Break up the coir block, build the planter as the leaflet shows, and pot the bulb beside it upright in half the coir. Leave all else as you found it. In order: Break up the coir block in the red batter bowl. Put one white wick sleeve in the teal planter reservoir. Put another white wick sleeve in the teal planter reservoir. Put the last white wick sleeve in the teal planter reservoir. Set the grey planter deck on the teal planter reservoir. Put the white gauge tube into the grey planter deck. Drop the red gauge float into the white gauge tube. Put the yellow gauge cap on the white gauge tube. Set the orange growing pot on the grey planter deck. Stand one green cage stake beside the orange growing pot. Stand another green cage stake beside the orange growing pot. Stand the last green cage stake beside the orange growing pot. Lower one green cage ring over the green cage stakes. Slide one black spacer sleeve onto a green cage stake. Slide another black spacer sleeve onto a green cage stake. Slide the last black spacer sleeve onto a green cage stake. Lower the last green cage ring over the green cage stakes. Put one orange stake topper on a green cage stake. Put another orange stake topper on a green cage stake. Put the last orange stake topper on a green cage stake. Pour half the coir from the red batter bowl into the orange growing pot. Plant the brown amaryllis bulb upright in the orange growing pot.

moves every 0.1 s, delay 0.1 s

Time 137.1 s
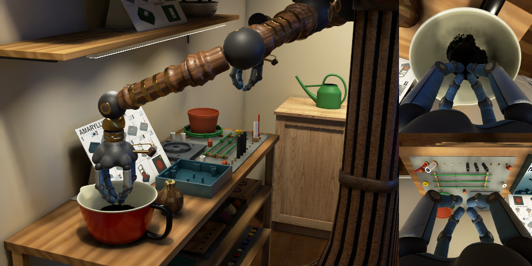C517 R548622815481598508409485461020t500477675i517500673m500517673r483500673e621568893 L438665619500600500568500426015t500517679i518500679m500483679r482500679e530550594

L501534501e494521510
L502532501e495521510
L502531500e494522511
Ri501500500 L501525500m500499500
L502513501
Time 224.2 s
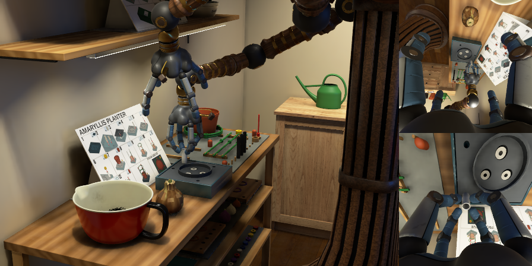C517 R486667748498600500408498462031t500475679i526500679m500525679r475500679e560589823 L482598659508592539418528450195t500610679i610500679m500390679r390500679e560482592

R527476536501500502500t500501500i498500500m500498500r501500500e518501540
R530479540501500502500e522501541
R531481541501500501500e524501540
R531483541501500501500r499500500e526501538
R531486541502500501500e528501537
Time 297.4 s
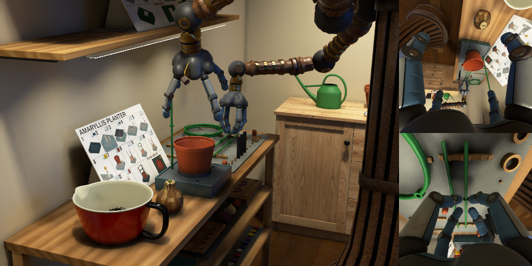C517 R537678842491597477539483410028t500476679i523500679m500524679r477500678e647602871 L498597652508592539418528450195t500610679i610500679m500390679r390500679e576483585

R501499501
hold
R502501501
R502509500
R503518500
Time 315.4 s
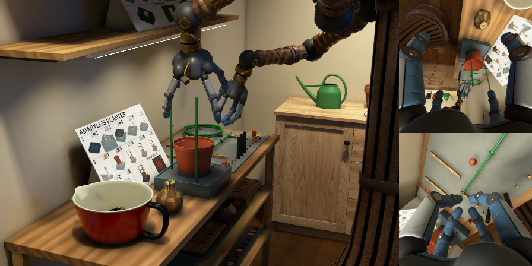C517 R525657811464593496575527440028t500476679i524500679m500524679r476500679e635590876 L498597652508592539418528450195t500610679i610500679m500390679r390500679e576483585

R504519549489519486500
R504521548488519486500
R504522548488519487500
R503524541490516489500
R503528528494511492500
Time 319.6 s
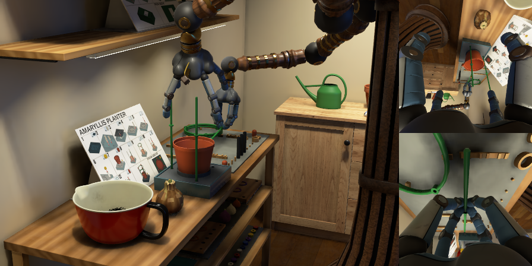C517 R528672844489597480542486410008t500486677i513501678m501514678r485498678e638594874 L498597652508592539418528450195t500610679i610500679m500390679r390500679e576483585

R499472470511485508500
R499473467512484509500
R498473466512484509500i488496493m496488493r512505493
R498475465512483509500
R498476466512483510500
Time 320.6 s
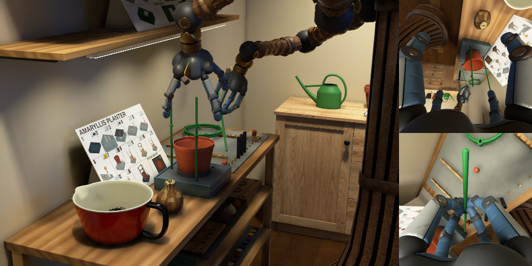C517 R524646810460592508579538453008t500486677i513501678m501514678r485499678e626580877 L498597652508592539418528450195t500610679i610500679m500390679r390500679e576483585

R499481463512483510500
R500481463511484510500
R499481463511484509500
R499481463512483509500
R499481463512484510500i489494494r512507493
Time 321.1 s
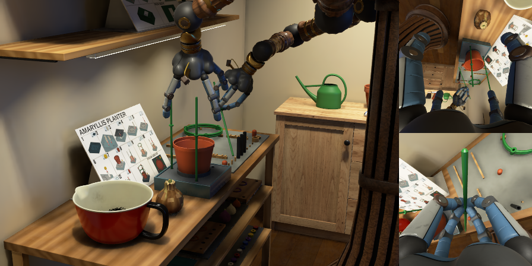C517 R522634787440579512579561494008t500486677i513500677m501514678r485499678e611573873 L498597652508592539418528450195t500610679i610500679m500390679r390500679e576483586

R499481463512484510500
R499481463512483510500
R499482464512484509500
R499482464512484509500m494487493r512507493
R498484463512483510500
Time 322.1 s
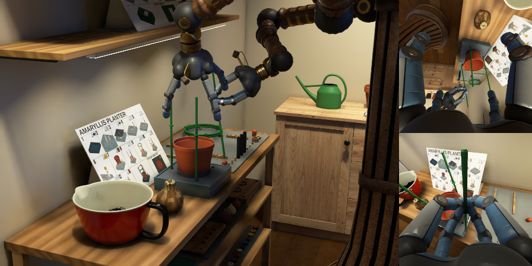C517 R517618744413549495534568565008t500486677i513500678m501514678r485499678e579554848 L498597652508592539418528450195t500610679i610500679m500390679r390500679e576483586

R499510477507490506500
R501508488503494503500
hold
hold
hold
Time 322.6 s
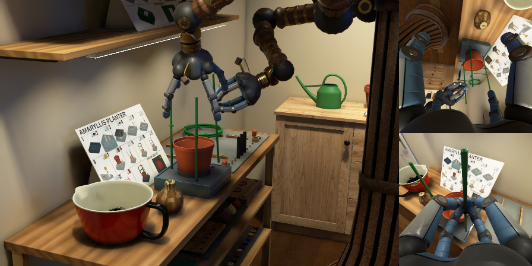C517 R516621735410543488520564574008t500486677i513500678m501514678r485499677e573553840 L498597652508592539418528450195t500610679i610500679m500390679r390500679e576482586

hold
R501499500
R499502499500500502500
R496506499499500506500
R497507500498500507500
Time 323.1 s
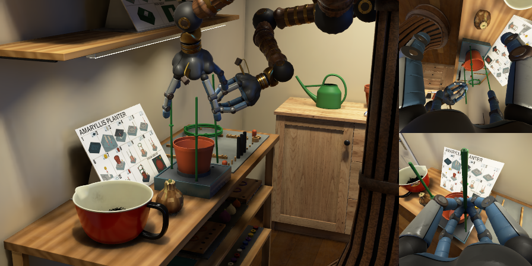C517 R515621735410542488520564574008t500486677i513500678m501514678r485499677e573553840 L498597652508592539418528450195t500610679i610500679m500390679r390500679e576483586

R499503500i490493494m492487492r512509492
hold
R502499500
hold
hold
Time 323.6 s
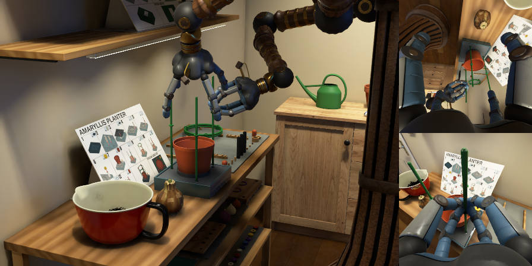C517 R514623734408536487516567573008t500486677i513500678m501514678r485499677e573557839 L498597652508592539418528450195t500610679i610500679m500390679r390500679e576482586

hold
R503499500
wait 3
R500501501
R499504502
R500507502
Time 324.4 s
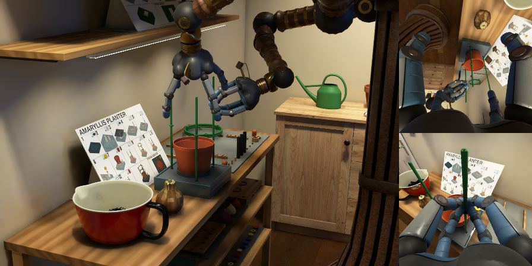C517 R514623734408536487516567573008t500486677i513500678m501514678r485499677e574557839 L498597652508592539418528450195t500610679i610500679m500390679r390500679e576483586

R501509501
R501512500
R501513500
R502508501
hold
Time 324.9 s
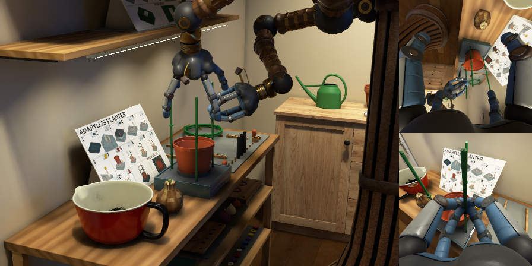C517 R513629735408536487516567573008t500486677i513500678m501514678r485499677e574561838 L498597652508592539418528450195t500610679i610500679m500390679r390500679e576483586

hold
hold
R501506500t501517489i477493485m492475483r525508484
R501513500t501528479i462494469m493460467r540507468
R502513500t501533473i455495460m493454457r546506458
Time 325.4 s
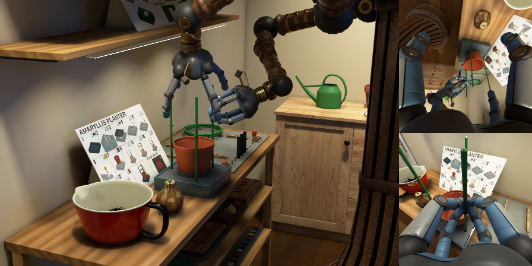C517 R513632735408536487516567573007t500487677i512500677m501513677r486499677e574562838 L498597652508592539418528450195t500610679i610500679m500390679r390500679e576483586

R502510500t501532474r545507459
R502510501t500527478i458501460m502462464r539499463
R503513501r539499463
R503514501t500496504i501501503m502506506r496499505
R505517501t500497504m501506506
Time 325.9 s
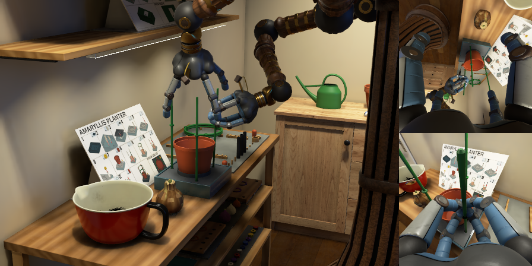C517 R513636735407535487515567573000t500490674i509499675m499505672r492500674e575565837 L498597652508592539418528450195t500610679i610500679m500390679r390500679e576482586

R509516499t500499503i499502502m500505505r497501504
R506509500t500505500i491504498m495504505r503504501
R505501501t500506500i488506497m492504505r505503500
R504499501t500507499i487506496m492503504r507503499
Rt500507497i485505493m492500501r508502496
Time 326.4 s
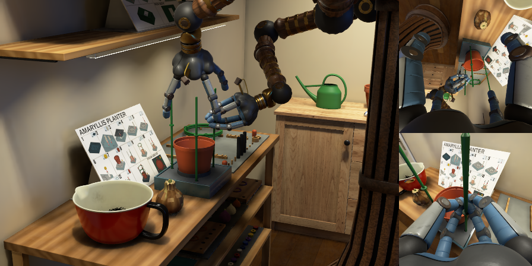C517 R513638734408536487515566573000t500487681i518495684m507504676r487498681e575566837 L498598652508592539418528450195t500610679i610500679m500390679r390500679e576483586

R502499500500500500500t500505496m492500499r509502494
Ri486504492r509502494
Rt500504497i488503493m492500499r509502495
Rm493500500
hold
Rm494500500
Rt500502498i491502495m494503500r507501496
Rt500496499i499502496m494510501r500501497
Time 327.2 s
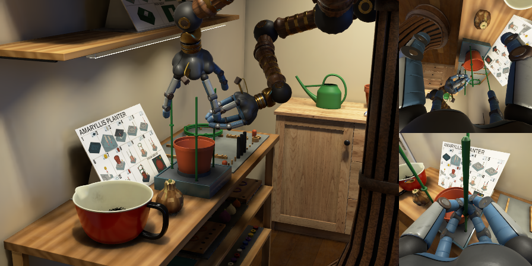C517 R513638734408536487515566573000t500489679i516496682m506505676r486499681e574565837 L498597652508592539418528450195t500610679i610500679m500390679r390500679e576483586

R503501501t500490500i507502498m494518503r493501498
Rt500489500i509502498m494520503r491501498
Rm493520505r491501499
Rt500497500i504501500m493514504r493501500
Ri501501500m495506502r497501500
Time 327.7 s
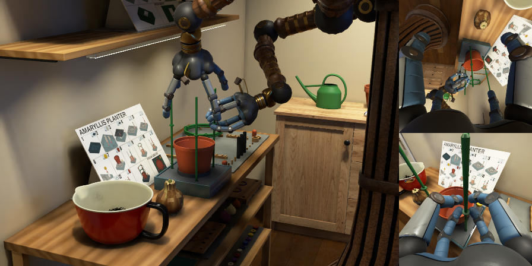C517 R513638734408536487516566573028t500478678i524497679m500525678r478500678e575566837 L498597652508592539418528450195t500610679i610500679m500390679r390500679e576483586

Rm499499501r500500501
R502497501i499501500m501496500
R504494501500500501500m502495499
R506492501500500502500r501500500
R506492501i499501500m501496499r501500500
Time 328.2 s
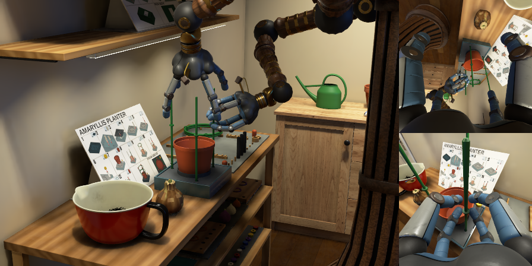C517 R514637735407535487515566573029t500477679i524499679m499526680r476500679e575565837 L498597652508592539418528450195t500610679i610500679m500390679r390500679e576483586

R505494501m501495499
Rr502500499
R502499500m500496498
Rt500503500i496500499m499495499r504500499
Rt500504500i494500499m499495500r505500500
Rt500504500
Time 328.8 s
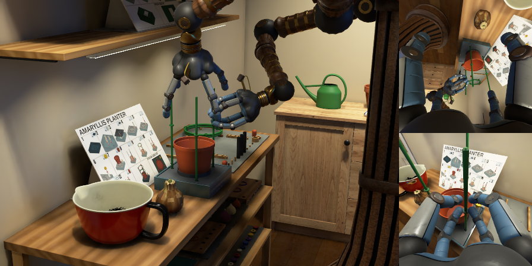C517 R515635735407535487515567573025t500477679i523500679m501522679r477500679e575565838 L498597652508592539418528450195t500610679i610500679m500390679r390500679e576483586

Rt500505500i495500500m499495500r504500500
Rt500504500i496500500m499495500r505500500
Rt500505500i495500500m499494500r505501500
Rt500505500i499500500m499500499r505501500
Rt500502498i495500497m498494496r504501497
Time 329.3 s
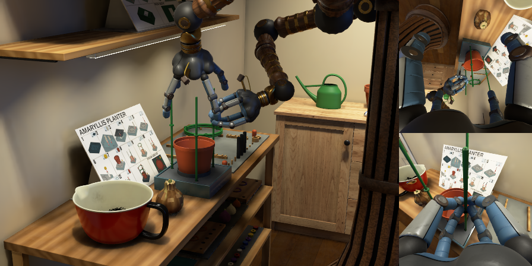C517 R515635735407535487515567573012t500484679i516500679m501516680r484499679e575565838 L498597652508592539418528450195t500610679i610500679m500390679r390500679e576483586

Rt500505496i489500494m498488493r509501494
Rt500505495i488500493m498486493r510500493
Rt500505497i490500495m498488494r509501495
hold
hold
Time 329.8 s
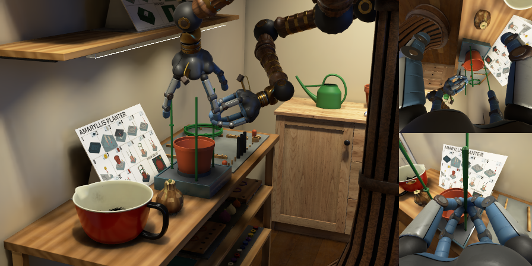C517 R515635735407535487515567573009t500486678i514500678m502515679r486499678e575565838 L498597652508592539418528450195t500610679i610500679m500390679r390500679e576483586

Rm498490495
Rt500506497i491499494m498489494r509502495
Rt500507496i489499493m498488493r511502494
Rt500508496i488499493m498486492r512502493
R502499500t500512493i481498488m497479487r519502488
R503503500t500523484i466499474m497464473r534502474
R503507500t500533474i454499458m497452456r546502458
R503510500i454499457r545504459
R504512499t500532474m495457460r543506461
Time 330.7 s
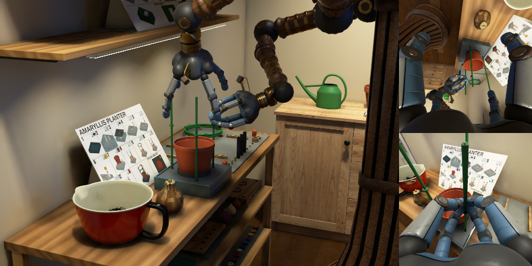C517 R514636735407534487514567573003t500488677i512499677m504511676r489496676e575565837 L498597652508592539418528450195t500610679i610500679m500390679r390500679e576482586

R506514499i455503458m493459463
R506516499m495459461r542505460
R506516499r542505461
R506514499m494460462
R506507499
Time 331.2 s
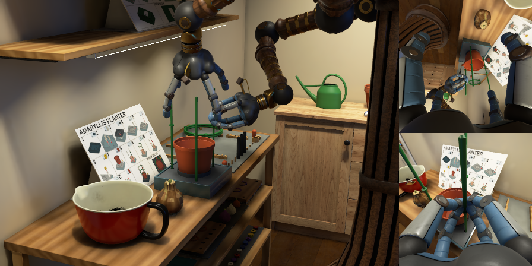C517 R514637735407533487514568572000t500487677i511494676m507506673r491494674e575567837 L498597652508592539418528450195t500610679i610500679m500390679r390500679e576483586

R506501499
R506495499
R507491499
R507491499i457505459
Rt500529476
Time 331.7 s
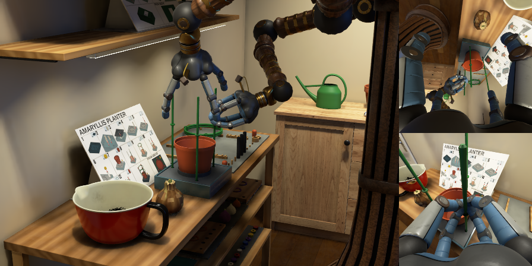C517 R514636734407535486515567573000t500492675i508493675m505506674r490499675e575565837 L497598652508592539418528450195t500610679i610500679m500390679r390500679e576483586

Rt500527477
hold
Rt500492505i505506504m496509506r493498505
Rt500496505i500506504m496504506r497498505
Rt500498504r498499504
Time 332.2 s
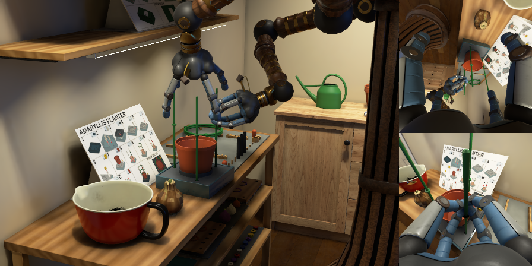C517 R514635735407534487514567573000t500490676i513494678m504508676r489501676e575565837 L498597652508592539418528450195t500610679i610500679m500390679r390500679e577482586

Rt500503501i493504499m497498501r503500501
Rt500506500i492502498m498494500r506500500
Rt500495499i503501498m498505499r497500499
Rt500488499i509501498m498511499r491500499
Rt500486498i511501497m499514498r488500498
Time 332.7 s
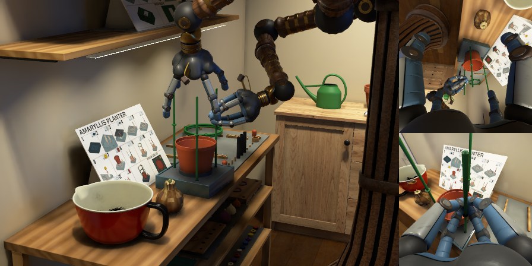C517 R515635735407535487514567573005t500487679i514499681m501512680r487500680e575565837 L498597652508592539418528450195t500610679i610500679m500390679r390500679e576483586

R502499501t500491500m499512500
Rt500496500
Rm500503500
R509497501
R524493503m500499500
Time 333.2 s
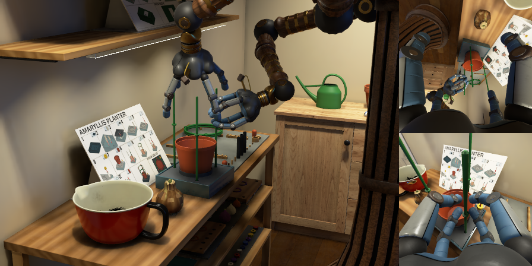C517 R515634735407535487514567573030t500475679i524500678m500525679r475500679e575565837 L498597652508592539418528450195t500610679i610500679m500390679r390500679e576483586

R531492509499503498500t500498500i502500500m500501500r498500500
R528494516497508495500
R521498522495514491500
R515501528493519487500m500501500
R510502531491522484500
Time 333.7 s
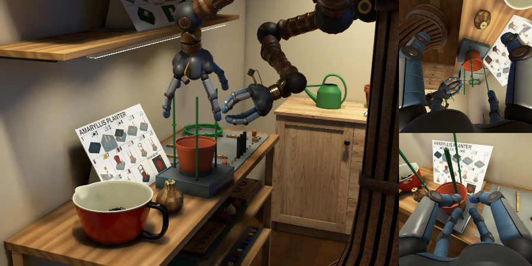C517 R528632743410544498532568566033t500474679i526500678m500526679r474500679e579568842 L498597652508592539418528450195t500610679i610500679m500390679r390500679e576483586

R508502532491523484500
R507503533492523484500
R504505533492523484500
R502505534492523484500
R500506534492523484500
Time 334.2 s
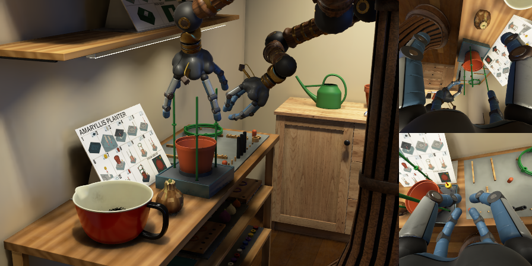C517 R532636762433571522574560532033t500474679i526500678m500526679r474500679e589579849 L498597652508592539418528450195t500610679i610500679m500390679r390500679e576483586

R498507534491522484500
R498508533491522485500e507499509
R498507534492522485500e496477512
R497506534492522486500e494466515
R497507534492523489500e498468516
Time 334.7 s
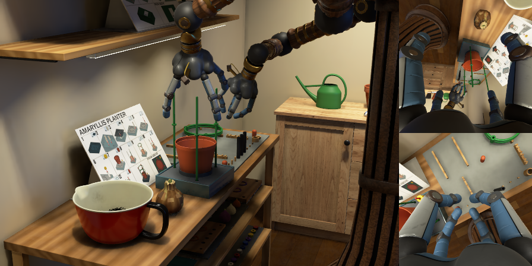C517 R532641781469590530592536487033t500473679i526500678m500526679r474500679e594580855 L498597652508592539418528450195t500610679i610500679m500390679r390500679e576483586

R498507535493525492500e504481514
R499507535493526495500e507487513
R499507534494526499500e512495514
R499508534496526501500e516507511
R500509534497527502500e518515508
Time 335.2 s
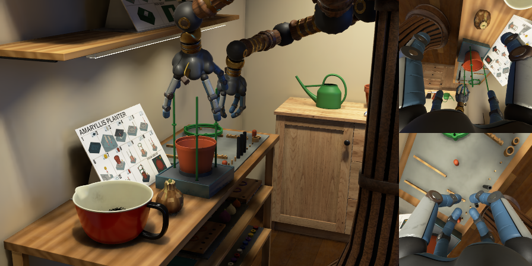C517 R531645798491596527580523445033t500473679i526500678m500526679r474500679e598570864 L498597652508592539418528450195t500610679i610500679m500390679r390500679e576483586

R500510534497528503500e519516508
R499510533497528503500
R499510534497527503500
R499511534497527504500
R499512533498528504500
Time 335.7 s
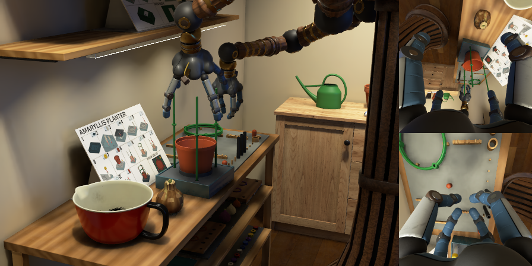C517 R530651818501598522535520408033t500473679i526500678m500526679r474500679e609579868 L498597652508592539418528450195t500610679i610500679m500390679r390500679e576483586

R499512533498528503500
R499511533497527503500
R499512533497527504500
R500512533497528504500e514511501
R500512534497528504500
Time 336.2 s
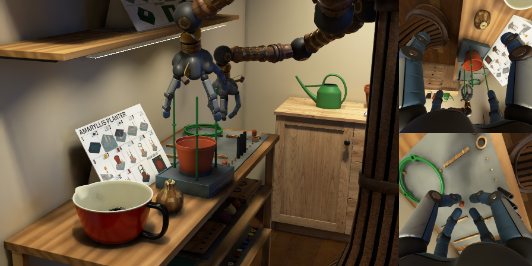C517 R529658834505599515487515402033t500473679i526500678m500526679r474500679e620588870 L498597652508592539418528450195t500610679i610500679m500390679r390500679e576483586

R499512533497527504500
R499512533497527503500
R499511533498528503500
R499511533498528504500
R499512532497527504500
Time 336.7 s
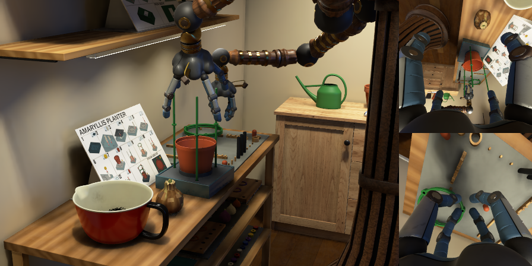C517 R528666854504600505433507426033t500473679i526500678m500526679r474500679e627595869 L498597652508592539418528450195t500610679i610500679m500390679r390500679e576483585

R500512533497527503500e506507497
R500515529498524503500e504506497
R501521520499517503500e502508495
R501520511500509502500
R501509504500503501500
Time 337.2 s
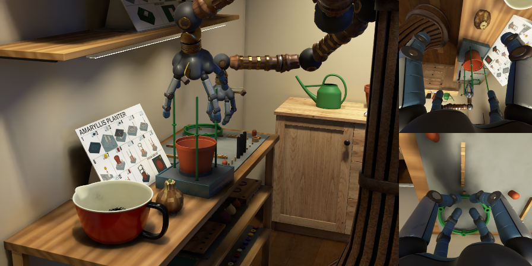C517 R527674868501600499409501459033t500473679i526500678m500526679r474500679e631600867 L498597652508592539418528450195t500610679i610500679m500390679r390500679e576483585

hold
hold
hold
R501512500501500500500
R500524500
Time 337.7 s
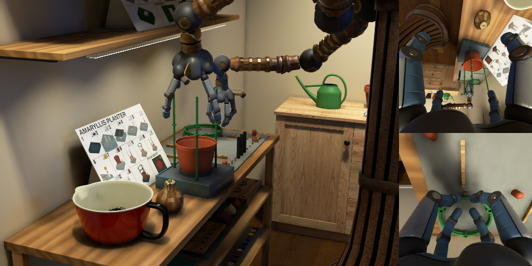C517 R527676869500600499408500462033t500473679i526500678m500526679r474500679e631601866 L498597652508592539418528450195t500610679i610500679m500390679r390500679e576483585

R500523499
R501515500
hold
R502501501
Rt500502500i498500500m500498500r502500500
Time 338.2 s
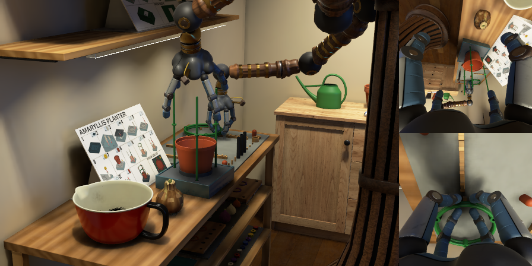C517 R526686869500600500408500462033t500473679i526500678m500526679r474500679e630604863 L498597652508592539418528450195t500610679i610500679m500390679r390500679e576483585

Rt500505500i496500500m500495500r504500500
Rr504500500
Rt500505500i496500500m500495500r505500500
Rt500505500i496500500m500495500r505500500
Rt500505500i496500500m500495500r505500500
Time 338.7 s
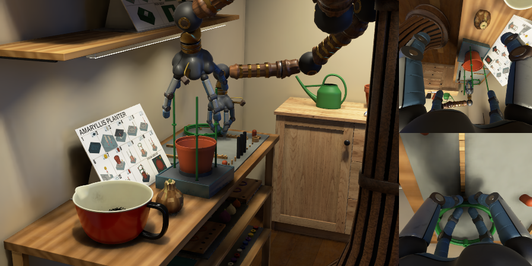C517 R526686869500600500408500462022t500479679i522500679m500521679r478500679e630604863 L498597652508592539418528450195t500610679i610500679m500390679r390500679e576483585

Rt500501500i495500500m500494500r505500500
Rt500499499i495500500m500500499r500500499
Rt500502499i499500500m500497499r502499499
Rt500513494i485501491m501483491r516499491
Rt500523487i471501479m501469479r531499480
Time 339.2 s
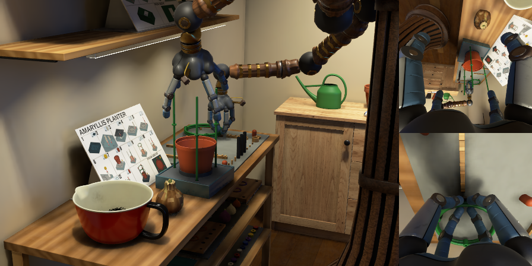C517 R526686869500600500408500462018t500481679i518499679m499518679r481501679e630604863 L498597652508592539418528450195t500610679i610500679m500390679r390500679e576483585

Rm502471480
Ri478503485m503475482r524497484
Rt500516490i484505490m503479486r520496487
Rt500512493i490505494m503484490r515495491
Rt500508495i495506497m503489494r509495495
Rt500505497i501506500m503495497r504495498
Rt500503499i503506502m503496498r502497499
Rm503496498
R501500500
R501494500t500504498m503496498r504497498
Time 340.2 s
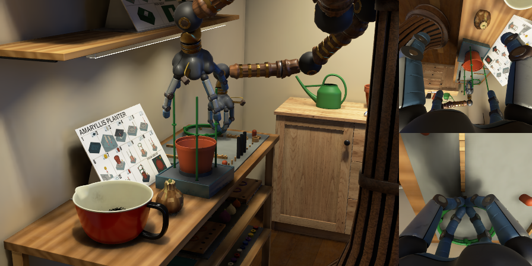C517 R526686869500600500408500462010t500485678i513498676m498514677r486503676e630604864 L498597652508592539418528450195t500610679i610500679m500390679r390500679e576483585

R501486500
R501476500i498503500m500495498r505497498
R502468500t500504498i497502499m500494497r506497497e500489509 L502499500
R502465500i496502498m501492496r508498496e499487510
R502468500t500505497i492500495m501491495e497488508
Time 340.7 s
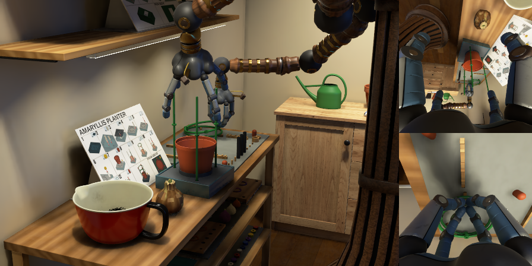C517 R526676869500600500408500462007t500486677i515500677m499514677r487502677e631601866 L498598652508592539418528450195t500610679i610500679m500390679r390500679e576483585

R501480500i491500495
Rt500506497i490500494m501489494r509498495
Ri490501494r510498494
Rt500506497i489501494m501488493r512498494
Rt500507496i488502493m501487492r513498493
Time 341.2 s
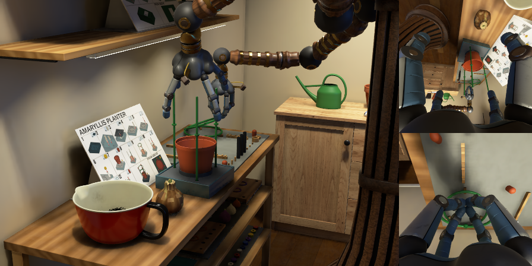C517 R526667869500600500408500462005t500488677i513498676m499512677r487502677e631598868 L498598652508592539418528450195t500610679i610500679m500390679r390500679e576483585

Rt500508495i487502492m501486491r514498492
R501499501t500509495i486502492m501485491r514498491
Rt500509494i485502491m501484490r515498490
Rt500509494i484502490m502483489r515500490
R501500500t500510494i483502489m502482488r516500490
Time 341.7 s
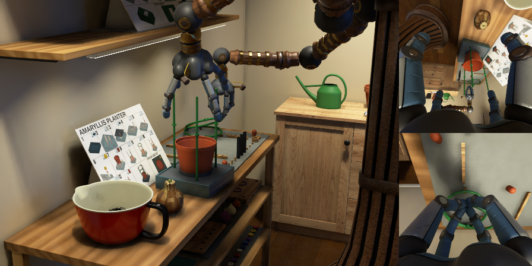C517 R526667869500600500408500462003t500489676i513498676m498512677r489500676e631598868 L498598652508592539418528450195t500610679i610500679m500390679r390500679e576483585

Ri482502488m502481488r517500489
Rt500511494i481502488m502480487
R501504500t500511493i480502487m502479486r518500488
R501512500t500512492i479502486m502478485r519500487
R502517500t500513492i478502485m502477484r520500486
R502519500t500513491i477502484m502476483r521500485
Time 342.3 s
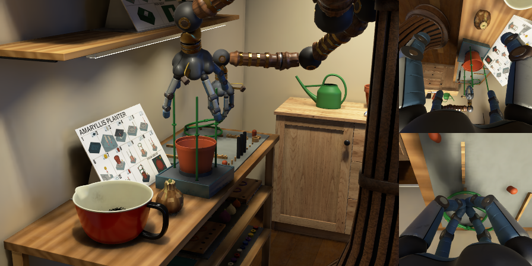C517 R526670869500600500408500462002t500490676i513498676m498512676r490500675e631599868 L498598652508592539418528450195t500610679i610500679m500390679r390500679e576483585

R501519501t500514491i476502483m502475483r522500484
R501519501t500514490i475503482m501475482r523500484
R502518500t500515490i474503481m501474481r524500483
R502516500t500516489i473503480m501473480r524500482
R502513501i472503479m501472479r525500481
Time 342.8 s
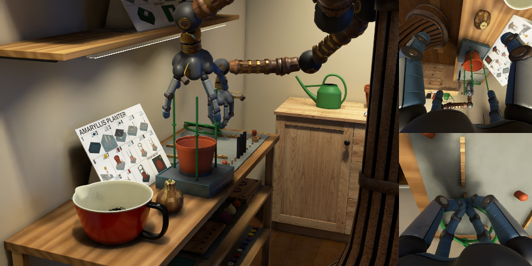C517 R526681869500600500408501462001t500490675i513497676m499511676r490500675e630603865 L498598652508592539418528450195t500610679i610500679m500390679r390500679e576483585

R502510501t500517488i471503478m502471478r526500480
R501506500m502470477r527500480
Rt500518487i470503477m502469476r528500479
R500504499t500519487i469503476m502468475r528500478
Rt500519486i468503475m502467474r529500477
